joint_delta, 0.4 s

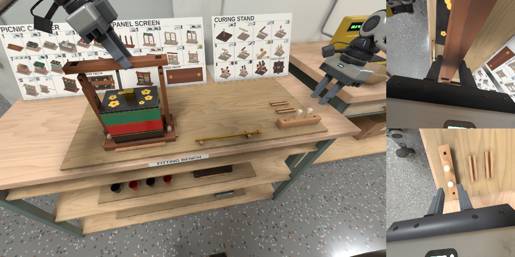R joints 78 60 -65 51 88 -100 -101, 487 -507 131, 0 21 -98, 100 1 0, 28. L joints 93 23 -65 64 -80 97 -45, 545 80 275, 0 -43 -90, 100 0 -1, 35. Torso joints 372. Base. Head -10 46. Camera 119 -14 446, 68 -12 -72, -17 -98 0

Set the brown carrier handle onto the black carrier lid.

L481507493518491484500465 B500500500 E500500
